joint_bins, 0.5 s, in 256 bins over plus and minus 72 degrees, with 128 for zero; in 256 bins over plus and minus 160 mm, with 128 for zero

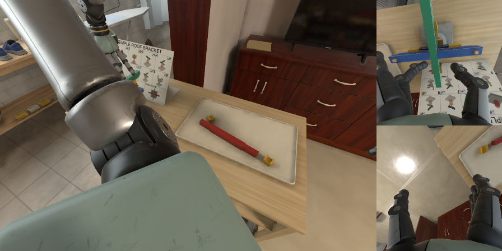R joints 132 -3 -127 69 -71 52 66, 590 -12 294, 0 0 -100, 0 100 0, 126, tips 0 -75 145, 23 74 147, 0 74 147, -23 74 147. L joints 26 136 -70 75 -70 48 -18, 59 784 261, -1 -3 -100, -45 90 -2, 47, tips 0 33 145, 23 -103 129, 0 -31 146, -23 -103 129. Torso joints 674. Base. Head 65 48. Camera 86 75 599, 28 60 -75, 91 -42 0

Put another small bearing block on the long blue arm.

128 128 128 128 128 128 128 255 128 128 128 128 128 128 128 128 128 128 128 128 140 139 146 171 129 114 138 95 128 128 128 128 128 128 128 128 128 128 128 128 128 128 128 128 128 128
